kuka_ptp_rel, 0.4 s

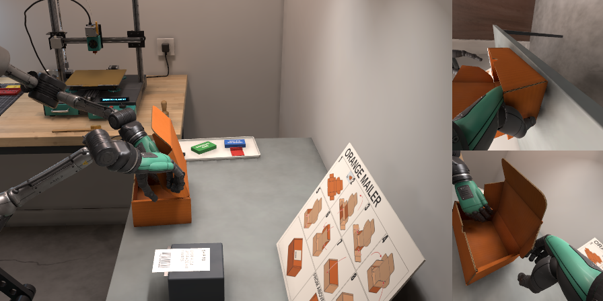R joints 33 26 -18 93 52 -66 -21, 583 -153 984, 19 16 -97, 75 62 25, 34, tips 15 23 124, 21 72 125, 4 71 125, -13 72 122, -27 74 109. L joints 40 38 -54 91 51 -38 -68, 581 108 882, 73 12 -68, -2 99 16, 3, tips 16 -34 123, 22 -53 125, 4 -51 124, -12 -48 121, -28 -50 109. Torso joints 330. Base. Camera 691 -1222 1571, 4 91 -41, 100 -4 -1

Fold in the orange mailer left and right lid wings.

R: PTP_REL {A1 -7.89, A2 -10.33, A3 -4.99, A4 12.12, A5 -42.14, A6 -1.63, A7 36.28}
R: GRIP(32.7)
L: PTP_REL {A1 0.04, A2 -0.14, A3 -0.07, A4 -0.25, A5 0.05, A6 0.07, A7 -0.11}
L: GRIP(0.0)
